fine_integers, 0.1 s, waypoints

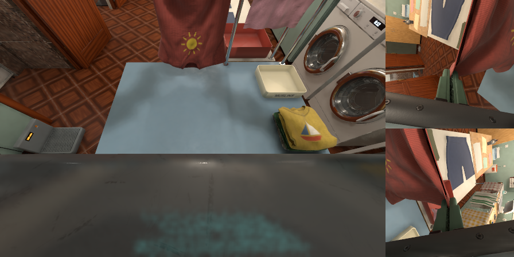R 753 -121 1212, 80 1 -59, 59 -1 80, 3. L 752 125 1214, 81 0 -58, -58 1 -81, 3. Base. Head 0 63. Camera 166 0 1317, 45 0 -89, 0 -100 0
75308,-12068,121239,16661,16608,8464,261,75156,12497,121407,-16432,16567,-8460,290,0,0,0,-7,11006

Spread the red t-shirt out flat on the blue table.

76474,-12126,120960,16637,16572,8521,0,76185,12471,121079,-16401,16524,-8516,478,-19,8,0,27,10985
